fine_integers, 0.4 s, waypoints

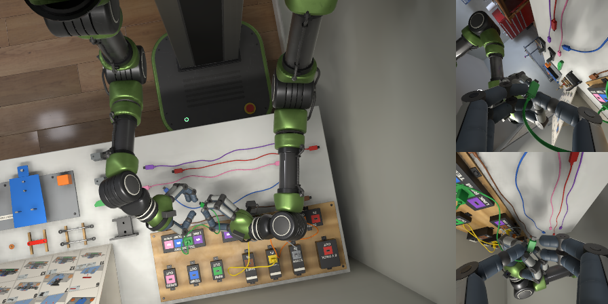R 492 -112 136, 0 70 -71, -99 11 10, 21, tips 0 -20 130, 12 18 131, -12 19 131. L 501 -93 136, -55 -83 -11, 61 -30 -73, 3, tips 0 10 129, 12 -13 131, -12 -5 129. Base. Camera 461 -22 1401, -7 2 -100, 18 98 0
49228,-11232,13632,-16436,19135,7801,2097,0,-1951,12958,1152,1842,13055,-1152,1871,13093,50056,-9310,13573,13940,17863,-20209,250,0,1030,12874,1152,-1315,13056,-1152,-544,12880,0,0,0

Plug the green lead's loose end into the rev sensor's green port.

49362,-10171,12680,-16785,18501,7212,2098,0,-1955,12930,1151,1851,13047,-1152,1845,13080,50013,-9313,13543,13936,17863,-20215,0,0,725,12722,1152,-853,12848,-1151,-569,12897,-3,-3,-3
